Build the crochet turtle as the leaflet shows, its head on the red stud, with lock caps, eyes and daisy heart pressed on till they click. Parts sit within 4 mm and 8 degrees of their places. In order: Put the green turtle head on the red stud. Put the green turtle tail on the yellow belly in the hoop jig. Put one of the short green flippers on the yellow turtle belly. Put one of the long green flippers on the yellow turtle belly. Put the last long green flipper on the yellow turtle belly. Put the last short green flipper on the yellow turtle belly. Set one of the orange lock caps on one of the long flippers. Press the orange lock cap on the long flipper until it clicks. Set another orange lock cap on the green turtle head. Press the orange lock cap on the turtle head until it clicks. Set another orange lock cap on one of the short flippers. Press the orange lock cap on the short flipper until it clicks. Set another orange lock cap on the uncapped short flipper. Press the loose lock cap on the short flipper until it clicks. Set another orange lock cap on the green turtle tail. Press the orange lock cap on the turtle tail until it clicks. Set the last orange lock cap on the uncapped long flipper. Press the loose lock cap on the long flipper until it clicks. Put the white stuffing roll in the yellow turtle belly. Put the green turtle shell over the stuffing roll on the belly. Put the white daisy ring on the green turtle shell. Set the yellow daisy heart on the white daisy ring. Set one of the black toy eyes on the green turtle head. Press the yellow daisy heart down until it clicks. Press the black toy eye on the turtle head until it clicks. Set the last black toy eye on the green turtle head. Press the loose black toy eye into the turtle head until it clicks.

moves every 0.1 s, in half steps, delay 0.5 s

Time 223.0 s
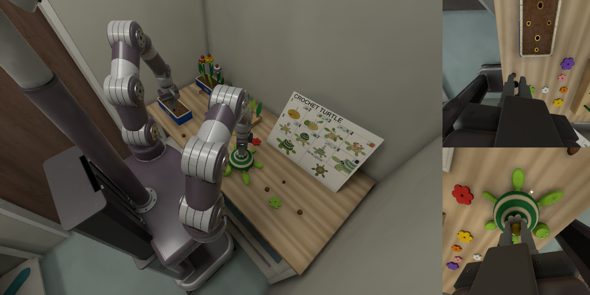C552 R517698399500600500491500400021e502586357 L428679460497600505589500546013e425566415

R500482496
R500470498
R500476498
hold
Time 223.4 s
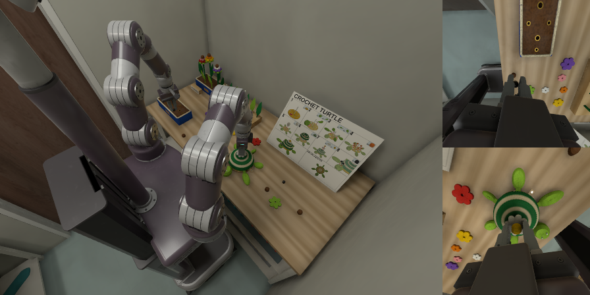C552 R517698399500600500492500400029e502586357 L428679460497600505589500546013e425566415

hold
R500498498500500502471
R500498496
hold
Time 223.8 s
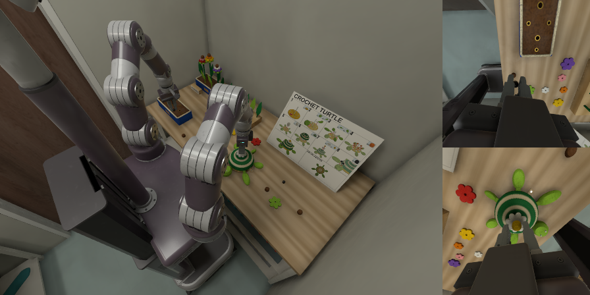C552 R517694399500600500492500400029e501584356 L428679460497600505589500546013e425566415

hold
R500500498
R500506498
R500510498
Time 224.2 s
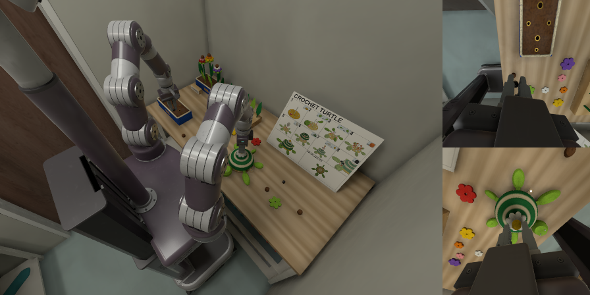C552 R517694399500600500492500400009e501584355 L428680460497600505589500546013e425566415

R500514498
R500516496
R500522496
R500524498
R500524498500500500500
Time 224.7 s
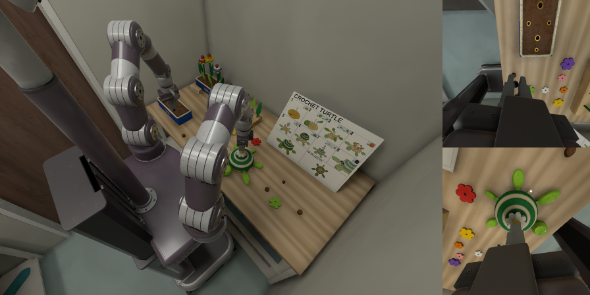C552 R517694399499600500492500400000e501584356 L428680460497600505589500547013e425566415

hold
hold
hold
R502510498 L511500491
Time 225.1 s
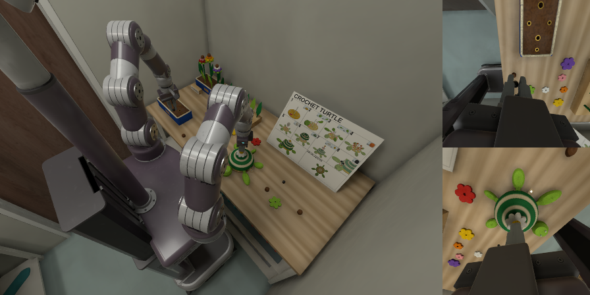C552 R517695399500600500492500400000e502585356 L428679460498600505589500546013e425566415

R501494494 L522502478
R507482483 L535504461502500502500
R515472467 L546506444504502502500
R525476442500494500500 L558508427506502501500
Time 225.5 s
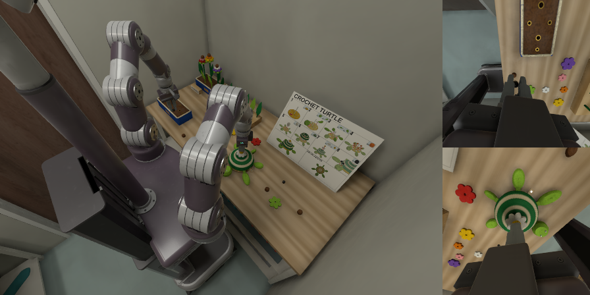C552 R517695399500600500492500400000e501585356 L428679460498600505589500546013e425566415

R534486423500486500500 L566510418
R541494412500480500500 L571512416506502501500
R547498408500476498536 L573514414506502501500
R548500404498472498500 L573516412506502501500
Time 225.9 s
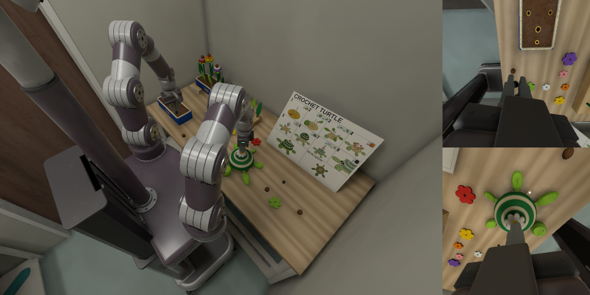C552 R519693397500600500492500400000e501583355 L434681455496600506589500546013e427566412

R546502402498472498500 L571516414506502501500e541506462
R546504402498472498500 L571518414506502501500e552506472
R546506402498470498500e522496452 L573520414504502500500e556510467
R546508402498472498500e512500471 L573522414504502500500e549522460
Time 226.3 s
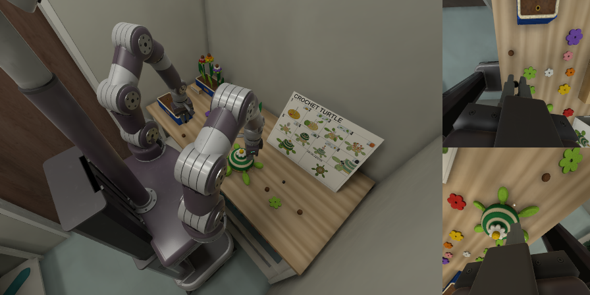C552 R526690381499600501503501400000e505578345 L448683438494599512589500545013e434564403

R544506404498474498500 L571522414504502502500
R539504416498480500500 L569522414504502502500
R532504431498484500500 L569524414504500502500
R522504452498490498500 L566528420504500502500
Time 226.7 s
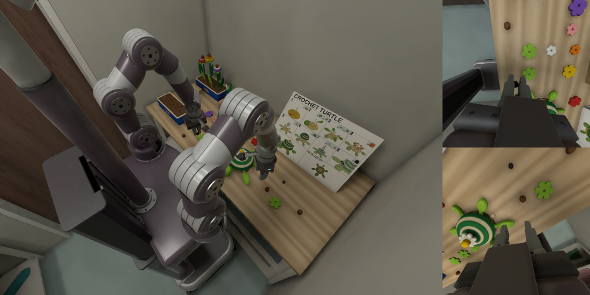C552 R538691358500600501527501404036e511574332 L466687418491598518590500544013e446567392

R513502469498494498500 L558530429502502502500
R507500485 L547530442
L536530455
L524528470500500498500
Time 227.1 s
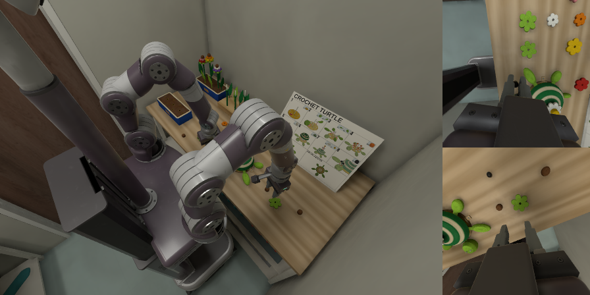C552 R546692342499600501540501408036e516574325 L479691402489597523590500543013e454571385

R496498500 L513524483
L505516492
L502508498
hold
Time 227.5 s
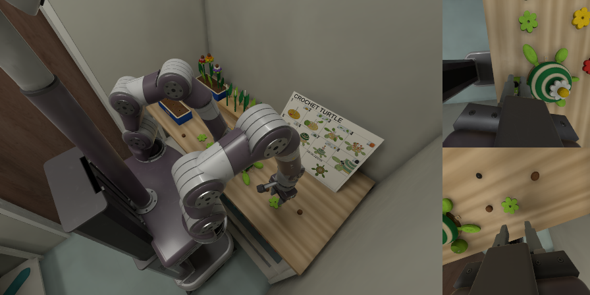C552 R549693336500600500544501410036e518574322 L491698389488596525591500542013e466579376

L498500500
hold
hold
hold
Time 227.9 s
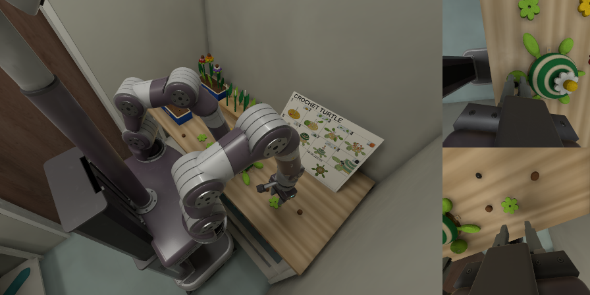C552 R549693336500600500544500410036e518574322 L494702385488596525591500542013e471584373

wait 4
R496498502 L496498502
hold
hold
R498498500 L496500500
hold
hold
hold
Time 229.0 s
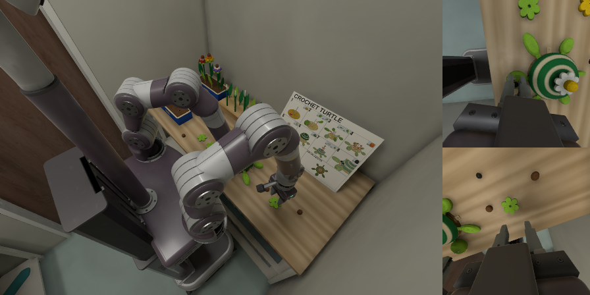C552 R549693336500600500544500410036e518574322 L494702385489596525591500542013e471584373

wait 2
L496508502
L496518502
L496520502
L496518502
L496512502
L498508502
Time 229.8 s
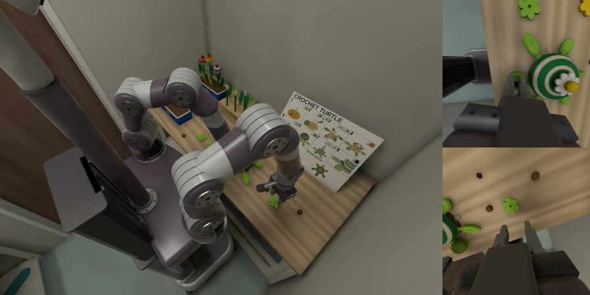C552 R549693336500600500544500410036e518574322 L494703386489596525591500542013e471585373

L498506500
L498506500
hold
L498502500
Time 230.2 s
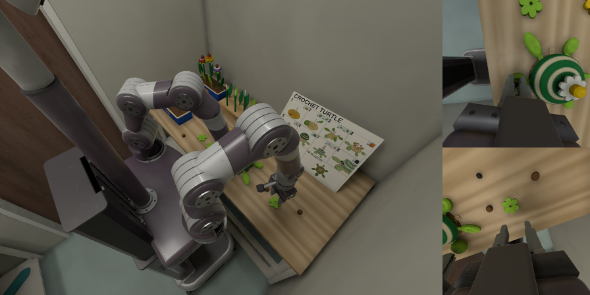C552 R549693336500600500544500410036e518574322 L493707386488596525591500542013e473588373

hold
hold
hold
hold
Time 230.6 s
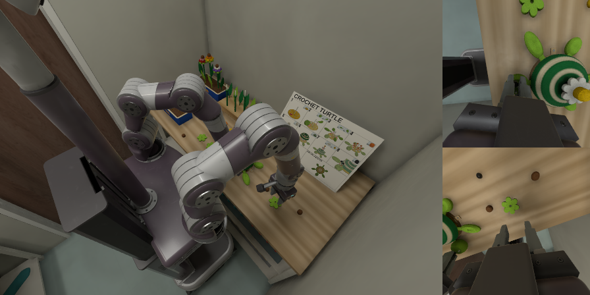C552 R549693336500600500544500410036e518574322 L494709386488596525591500542013e474589373

hold
L498498500500500500510
L498498500500500500507
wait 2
L498496498498500498500
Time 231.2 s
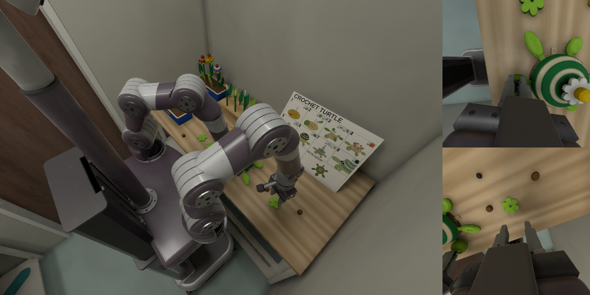C552 R549693336500600500544500410036e518574322 L494709386489596525591500542013e474589373

L500488496494500497500
L500486494486500495500
L500492494477500490500
L500496494473500488500
L500496496475500490500
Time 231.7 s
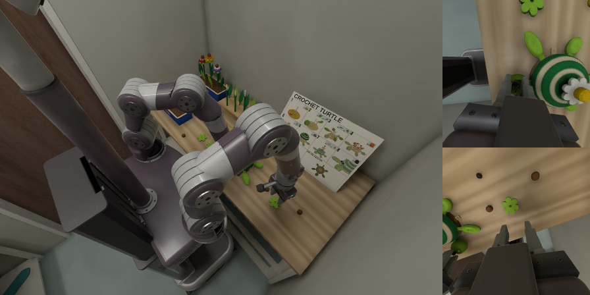C552 R549693336500600500544500410036e518574322 L494709386488596525591500542020e473589373

L500498496481500492500
L500498498489500493500
L500496498494500497500
hold
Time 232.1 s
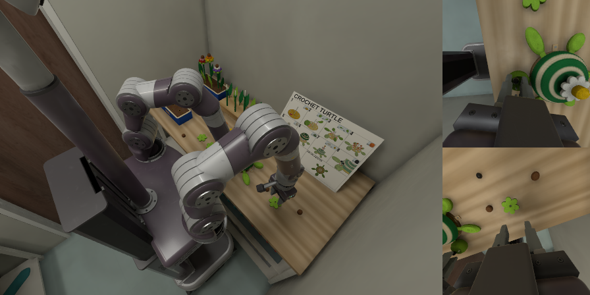C552 R549693336500600500544500410036e518574322 L494707385494599513591500542020e472584378

hold
hold
L498500500500500500480
hold
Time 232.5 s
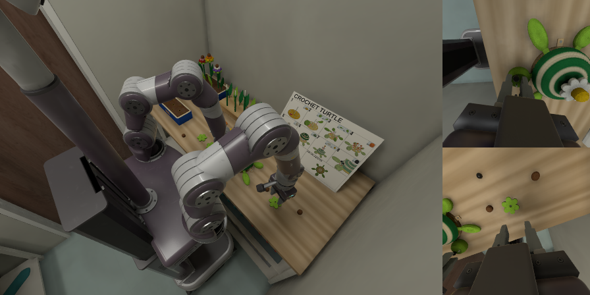C552 R549693337500600500544500410036e518574322 L494707384500600501591500542020e472583382

hold
hold
L496502500
L496508500
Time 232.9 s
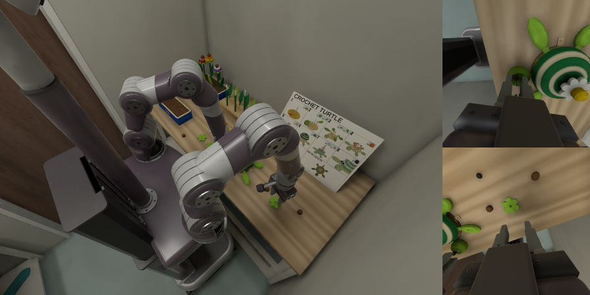C552 R549693337500600500544500410036e518574322 L495707384500600500591500542020e472583382

L498512500
L498514498
L498518498
L498522500
L498524500
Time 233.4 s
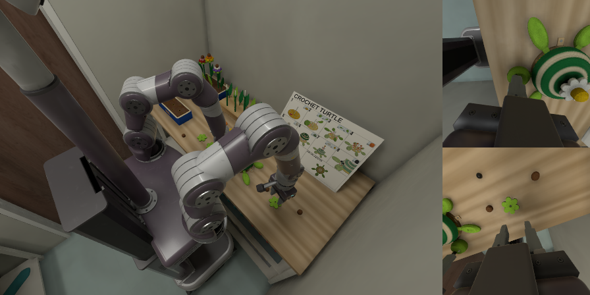C552 R549693337500600500544500410036e518574322 L494707384500600500591500543000e472583382

hold
hold
R507504511500498500488 L498510500
R514510525500496500500 L496494500
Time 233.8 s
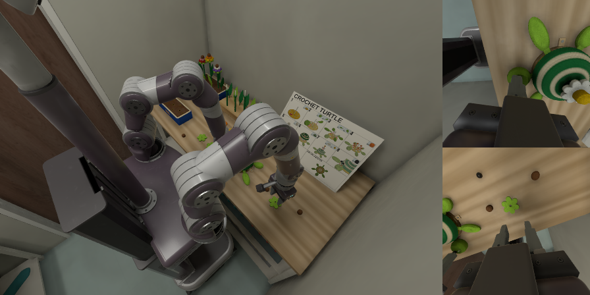C552 R548693336500600500544500410036e518574322 L494708384500600500590500543000e473584382

R521518538500494500500 L489480509500502500500
R526522548500490500500 L480466522500508500500
R533530561500486500500 L463464541500520500500
R540536571500482500500 L449468558500534500500
